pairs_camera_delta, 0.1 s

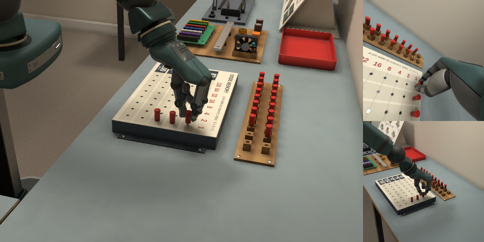R 13 -15 791, -4 86 50, 81 33 -49, 0, tips 15 36 124, 17 56 126, 7 45 63. Camera 447, 4 -86 -51

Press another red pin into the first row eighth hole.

position x=+0 y=+1 z=+1 rotation rx=+0.0 ry=+0.0 rz=+0.1 grip=+1 thumb thumb_x=+2 thumb_y=+15 thumb_z=-6 index index_x=+2 index_y=-17 index_z=-7 middle middle_x=+0 middle_y=+0 middle_z=+0
